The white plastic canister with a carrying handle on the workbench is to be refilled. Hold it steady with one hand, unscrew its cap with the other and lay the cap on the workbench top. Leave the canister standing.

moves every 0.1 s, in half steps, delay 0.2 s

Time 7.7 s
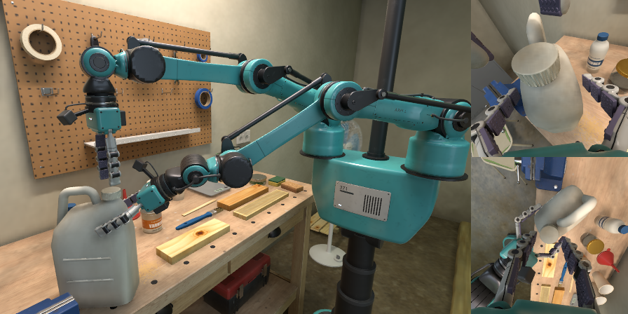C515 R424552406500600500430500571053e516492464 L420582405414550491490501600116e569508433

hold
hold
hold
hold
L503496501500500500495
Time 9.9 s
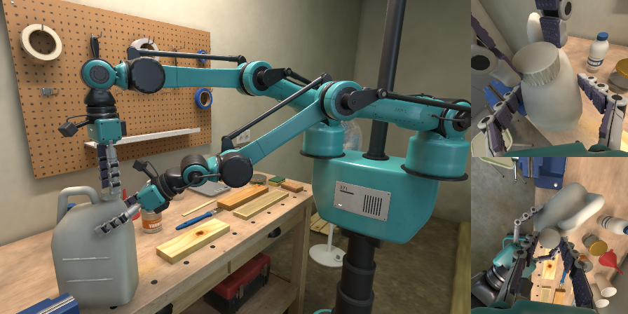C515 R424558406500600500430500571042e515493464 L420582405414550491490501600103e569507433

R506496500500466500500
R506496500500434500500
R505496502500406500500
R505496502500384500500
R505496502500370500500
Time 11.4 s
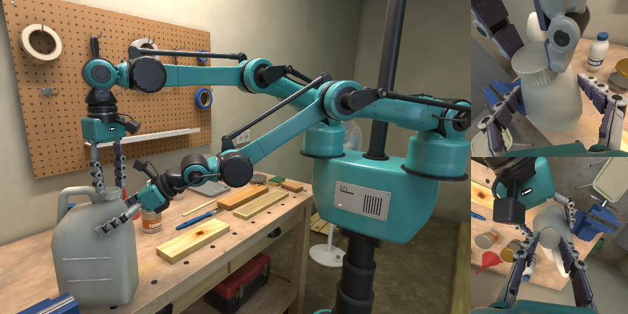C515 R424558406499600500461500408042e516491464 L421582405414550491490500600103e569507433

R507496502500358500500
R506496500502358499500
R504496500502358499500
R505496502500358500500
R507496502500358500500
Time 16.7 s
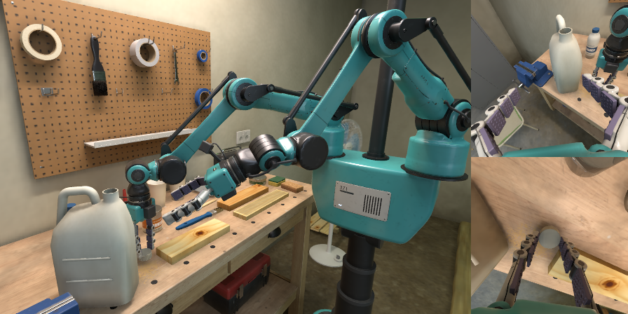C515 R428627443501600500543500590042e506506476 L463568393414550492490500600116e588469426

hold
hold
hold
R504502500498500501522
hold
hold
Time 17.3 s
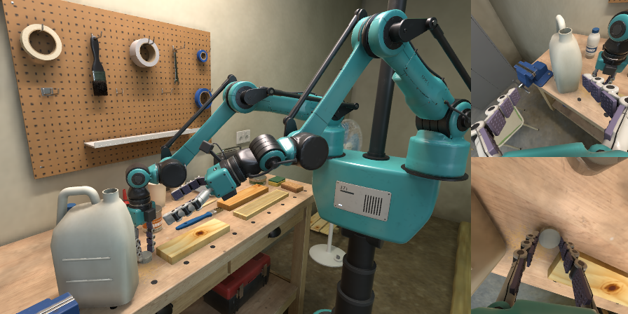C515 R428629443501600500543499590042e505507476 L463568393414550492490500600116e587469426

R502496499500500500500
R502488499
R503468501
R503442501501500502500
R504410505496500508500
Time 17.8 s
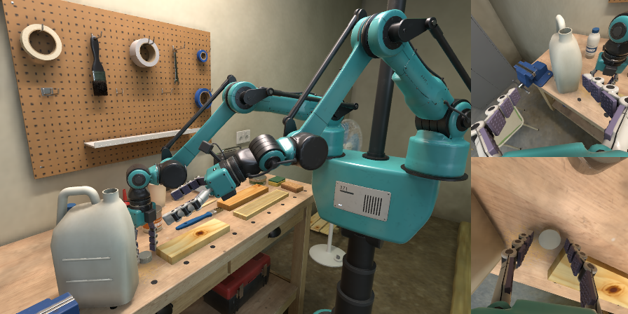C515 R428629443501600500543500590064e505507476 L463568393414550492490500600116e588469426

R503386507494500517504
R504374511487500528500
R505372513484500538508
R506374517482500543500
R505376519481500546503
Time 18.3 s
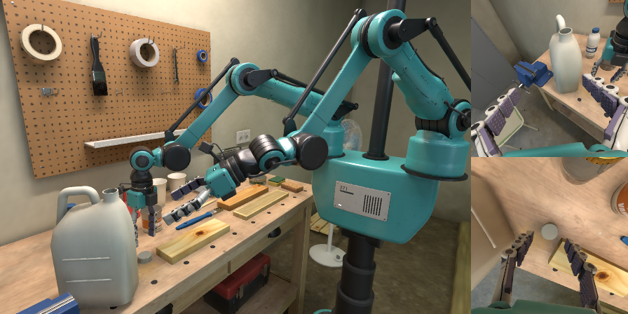C515 R428611444491599496543508590072e511485479 L463568393414550492490500600116e587469426

R505382519482500543500
R504392518483500540500
R505410513487500533500
R504430511489500528500
R503454507
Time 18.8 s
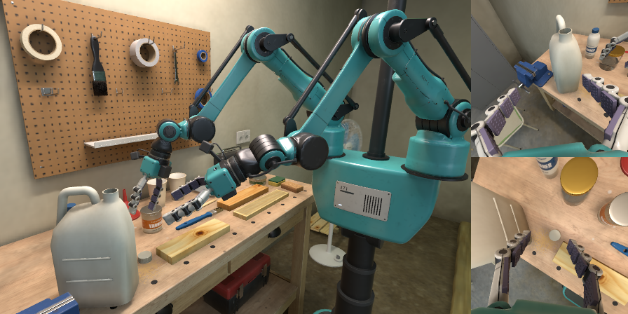C515 R428589448463592484537530588075e523463485 L463568393414550492490500600116e587469426

hold
hold
hold
hold
hold
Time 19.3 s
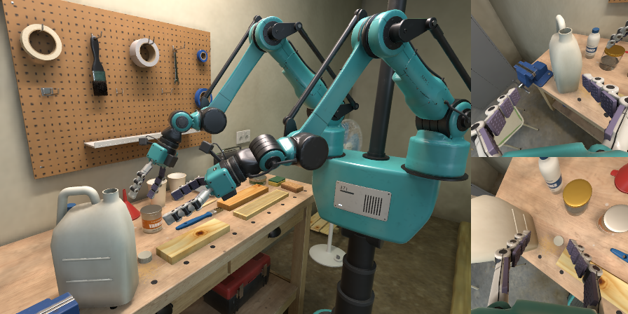C515 R428582449454587481534537586075e526459487 L463568393414550492490500600116e587469426

hold
R501496497
hold
hold
hold
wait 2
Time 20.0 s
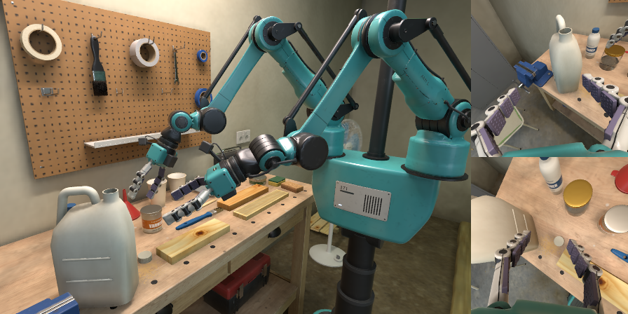C515 R428582449454587481534537586075e526459487 L463568393414550492490500600116e587469426

hold
hold
hold
hold
hold
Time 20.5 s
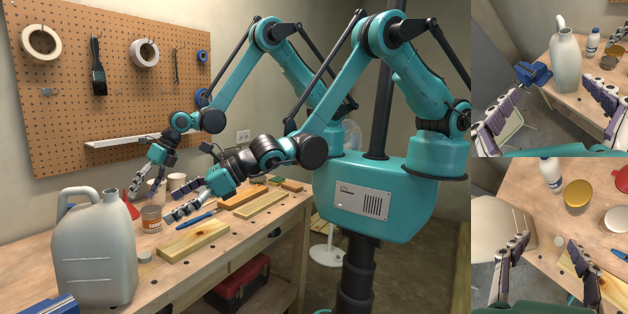C515 R428582449454587481534537586075e526459487 L463568393414550492490500600116e587469426

hold
hold
hold
hold
hold
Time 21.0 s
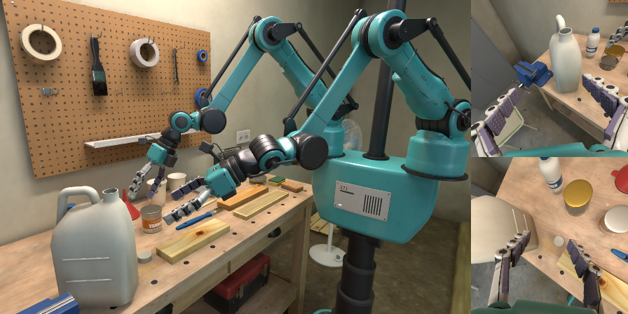C515 R428582449454587481534537586075e526459487 L463568393414550492490500600116e587469426

done
